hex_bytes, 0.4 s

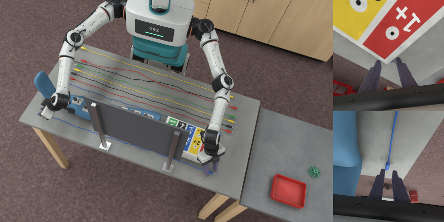R -536 1402 745, -59 79 19, -31 0 -95, 20. L 333 1421 457, 17 94 -29, 87 0 50, 41. Base. Camera 1449, 7 87 48, 100 -8 0

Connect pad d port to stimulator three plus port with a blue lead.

800800800800800800D8E82B80088580881681BADF800800800
